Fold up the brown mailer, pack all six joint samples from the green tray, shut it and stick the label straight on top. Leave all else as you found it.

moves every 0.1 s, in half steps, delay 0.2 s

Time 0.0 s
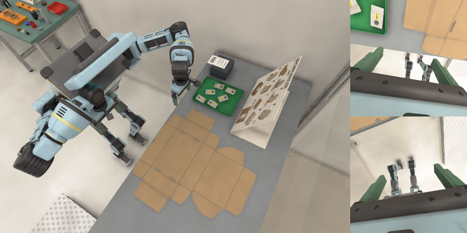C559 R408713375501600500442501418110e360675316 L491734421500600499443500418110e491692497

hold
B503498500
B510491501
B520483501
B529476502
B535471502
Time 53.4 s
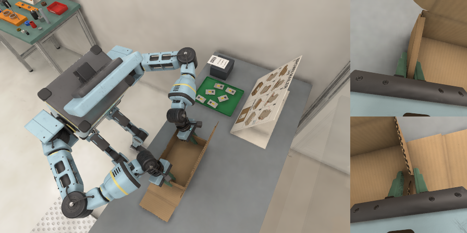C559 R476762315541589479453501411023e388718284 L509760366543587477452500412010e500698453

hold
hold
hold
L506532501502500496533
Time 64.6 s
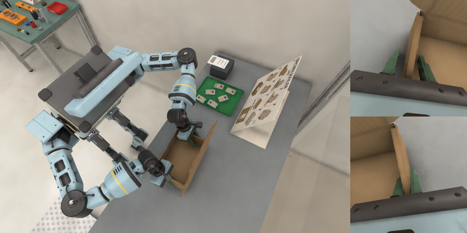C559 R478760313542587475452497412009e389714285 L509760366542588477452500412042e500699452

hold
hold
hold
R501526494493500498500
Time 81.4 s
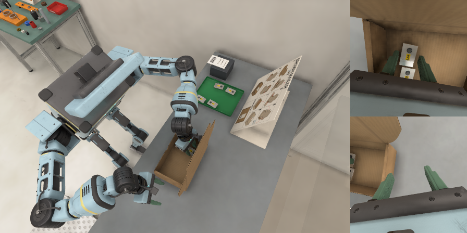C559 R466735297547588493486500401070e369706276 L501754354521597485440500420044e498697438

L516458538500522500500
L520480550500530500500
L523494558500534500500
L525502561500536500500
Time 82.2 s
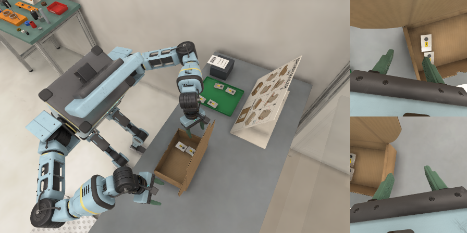C559 R466735297547588493486500401070e369706276 L508739371514596478415500447067e500693460

L528514561500538500500
L530516560500538500500
L531518559500538500500
L532518561500538500500
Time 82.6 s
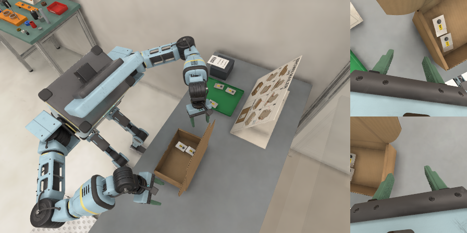C559 R466735297547588493486500401070e369706276 L514741385507597475404500473067e499697474

Re500498500 L532518561500538500500e489512543
L531518562501538502500
L530518560500538500500
L530518560500538500500
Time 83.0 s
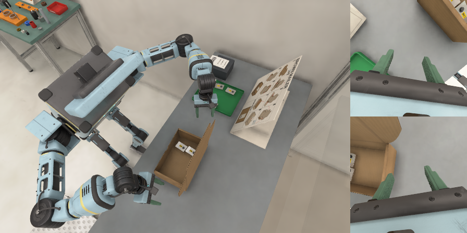C559 R466735297547588493486500401070e369706276 L521745398500597474400500502067e497702485

L531518562500538500500
L531518562500538500500
L531518562502538499500
L532518561502538499500e495500514
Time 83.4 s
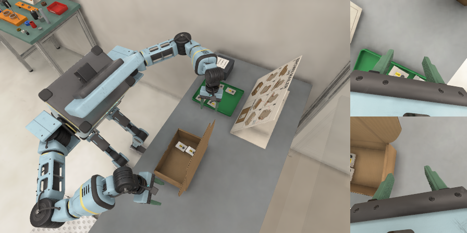C559 R466735297547588493486500401070e369706276 L528749411492597475405500530067e495705492

L529516556500536500500
L519510536500522500500
hold
L500500500
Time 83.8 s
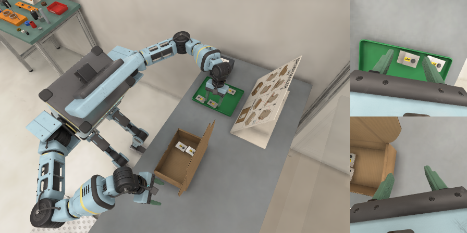C559 R466735297547588493486500401070e369706276 L534753424486597478416500555067e494706495

hold
L500504500
L498528501500502500500
L497550500
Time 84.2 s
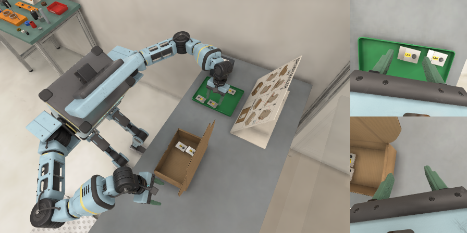C559 R466735297547588493486500401070e369706276 L535753426485597479418500558067e494706496

L497542500500502500500
L498518501500500500460
L498502501499500498460
L498500501500500500460
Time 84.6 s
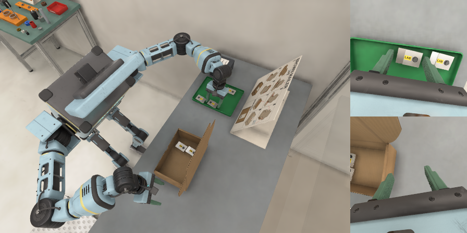C559 R466735297547588493486500401070e369706276 L535760426485597479419500559067e494709496

L498500501500500500490
L500500500500500500490
L500500500500500500490
hold
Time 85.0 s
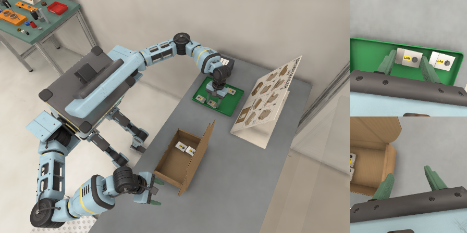C559 R466735297547588493486500401070e369706276 L534761426485597479419500559055e493709496

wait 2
L495460494500496500500
L488426484500490500500
L477432469500480500500
L469462458500472500500
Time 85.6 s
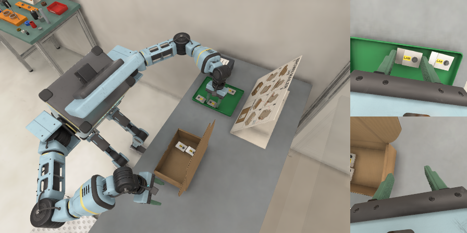C559 R466735297547588493486500401070e369706276 L534758426485597479418500558055e493708496

L465478449500466500500e504482492
L462482446500464500500
L459482445500462500500
L458484444500462500500
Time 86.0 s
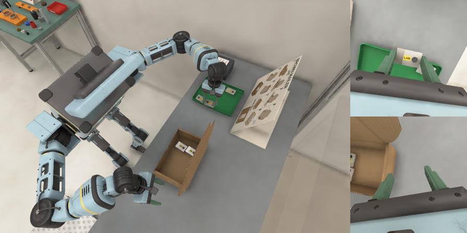C559 R466735297547588493486500401070e369706276 L528748417490597477409500541055e494705495

L461484444500462500500
L461484444498462501500
L459482445498462501500
L459482445500462500500e508474464
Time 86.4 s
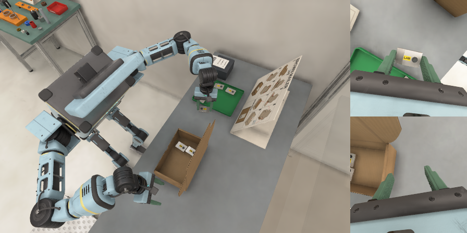C559 R466735297547588493486500401070e369706276 L519744405497597475401500514055e495702490

L459482445500462500500e509474458
L459482445500462500500e510480453
L459486445500462500500e509480448
L461490444500462500500e507476445
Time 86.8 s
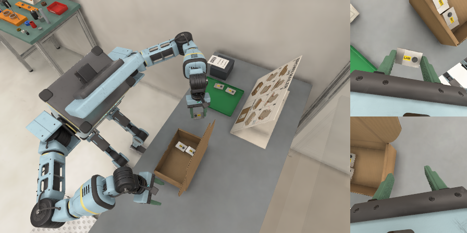C559 R466735297547588493486500401070e369706276 L511740393504597475401500485055e498698482

L459490441500462500500
L458490439500460500500
L455494436500460500500
L454498435500462500500
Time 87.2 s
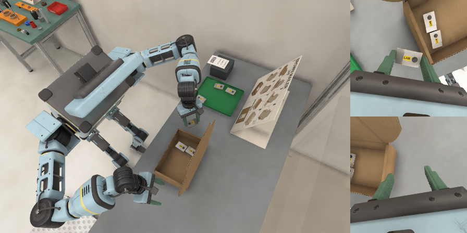C559 R466735297547588493486500401070e369706276 L502738381511597477409500458055e499693470

L456498433500462500500e490476416
L456500433497462500500e483474413
L455504436497464500500
L458512439500466500500
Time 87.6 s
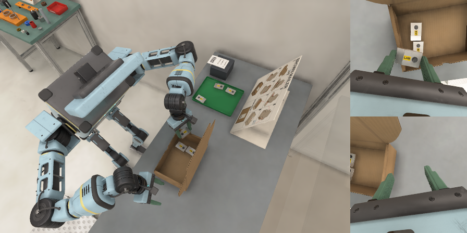C559 R466735297547588493486500401070e369705276 L492737367517597481425501434055e498688452

L464532445500472500500
L469556451500482500500
L477580462500490500500e491534452
L483592470e495540464
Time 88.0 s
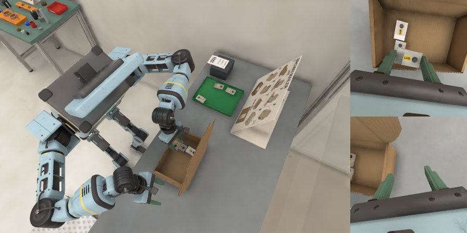C559 R466735297547588493486500401070e369706276 L484740354522597486444500417055e494687435

L490580483e498538474
L495556494500500500510e502530489
L499528498498500501509e503514500
hold
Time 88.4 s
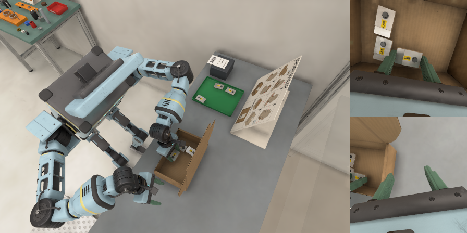C559 R466735297547588493486500401070e369705276 L480758347522597487448501415055e493695426

hold
hold
hold
L502468503
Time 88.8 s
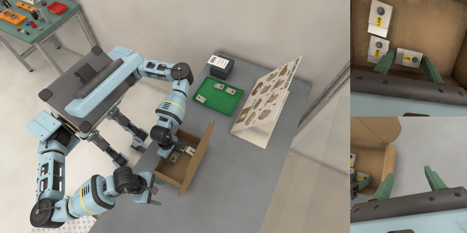C559 R466735297547588493486500401070e369706276 L480761347522597486448500415064e493697426

L504434509
L511414522
L519414533500502500481e504456539
L535428547e509460556
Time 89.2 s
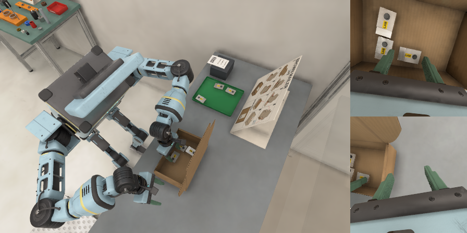C559 R466735297547588493486500401070e369706276 L480752348522597486448500415064e493694427

L547452557502504499500
L558476569502506499500
L567492577500506500500
L572500581500506500500
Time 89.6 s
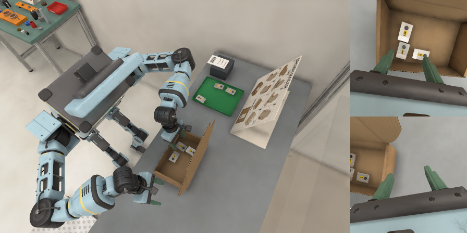C559 R466735297547588493486500401070e369705276 L488739359522597486446500416064e495686439

L572504581501506502500e511514592
L571506582e504512589
L571508582500502500500e500516587
L570512580e496520582
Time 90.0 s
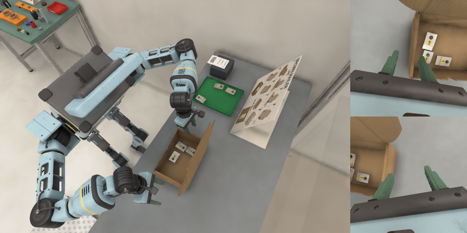C559 R466735297547588493486500401070e369705276 L504739376521597485442500419045e499689459

L568516582
L568518582
L569516583
L571516582
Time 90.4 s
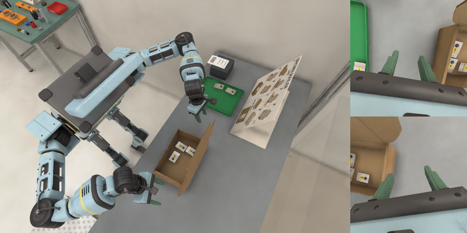C559 R466735297547588493486500401070e369706276 L518742394521597485441500419045e498693477

L568518582e483516555
L568518582e483514550
L570516580e482514546
L570518580e485512536
